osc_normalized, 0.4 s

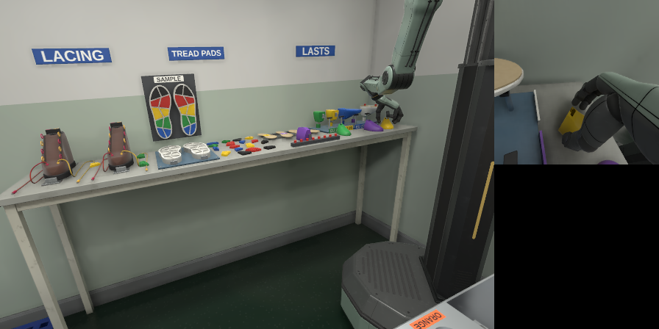R 100 -572 860, 2 -26 -97, -100 -6 0, 60, tips 19 16 149, 31 95 150, 8 97 149, -13 49 76. Base. Camera 292 1084 1111, 38 -87 -31, -92 -38 -7

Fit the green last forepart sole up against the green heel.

[0.002, 0.001, 0.100, 0.000, 0.000, 0.000, -0.05, 0.000, 0.000, 0.000, 0.000, 0.000, 0.000, 0.000, -0.010, 0.000, 0.000, 0.001, 0.007, 0.000, 0.000, 0.000]
